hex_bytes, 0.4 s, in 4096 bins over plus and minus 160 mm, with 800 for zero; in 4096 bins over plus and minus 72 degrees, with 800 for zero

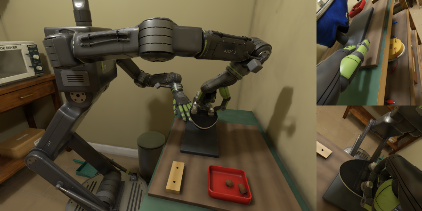R 175 244 534, 0 100 0, -97 0 25, 5, tips 18 32 106, 18 60 108, 6 44 65, -10 42 58, -22 41 52. L 106 404 805, 5 99 -15, -26 16 95, 29, tips 56 -104 74, 26 -140 101, 4 -154 102, -18 -145 97, -40 -123 85. Base. Camera 400, -1 38 93, 100 2 0

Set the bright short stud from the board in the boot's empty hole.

7FE80A82D800800800FFF800800800800800800800800800800800800800800800800800800800800800DC980080080080080080080B80E7FC800800800800800800800800800
